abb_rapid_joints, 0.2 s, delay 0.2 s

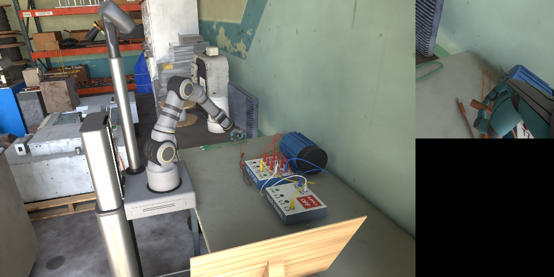R joints -32 24 5 111 111 -16 -78, 477 282 107, 3 22 -98, 100 1 3, 1, tips 14 29 90, 15 47 91, 5 38 52. Torso joints 587. Base. Camera 39 -1062 764, 18 89 -41, 97 -23 -6
MoveAbsJ [-32.0,24.3,5.1,111.0,111.1,-15.9,-77.8], vmax, fine, tool0;
g_MoveTo 1.1;
Set_thumb [14.3,28.7,89.9];
Set_index [15.5,47.2,91.5];
Set_middle [5.2,37.7,52.5];
Set_torso [586.6];
Set_base [0.0,0.0,0.0];

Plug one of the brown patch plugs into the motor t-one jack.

MoveAbsJ [-23.8,19.9,13.4,108.4,115.0,-34.6,-117.1], vmax, fine, tool0;
g_MoveTo 0.0;
Set_thumb [16.1,41.6,83.0];
Set_index [18.6,34.3,83.7];
Set_middle [5.2,37.5,52.7];
Set_base [0.0,0.2,0.0];
